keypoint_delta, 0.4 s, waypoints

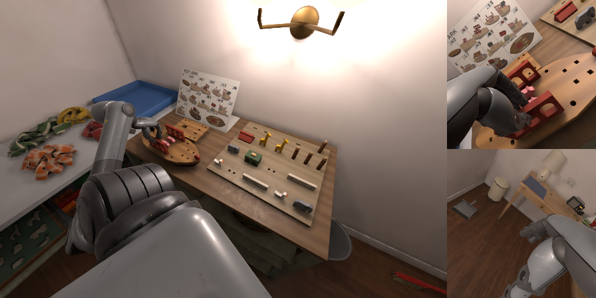R 562 272 -192, 0 100 0, 86 0 -50, 96, tips 17 -13 122, 29 106 123, 6 107 125, -18 107 121. L -309 474 522, 2 100 1, -54 2 -84, 5, tips 16 -35 124, 24 -57 125, 6 -57 124, -14 -43 56. Base. Head 52 46. Camera 613, 0 72 70, 100 0 0

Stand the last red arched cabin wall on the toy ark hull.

R500500500t500500500 L500506500503501505497501496t506464482i498522490m500516490r500500500 B500500500
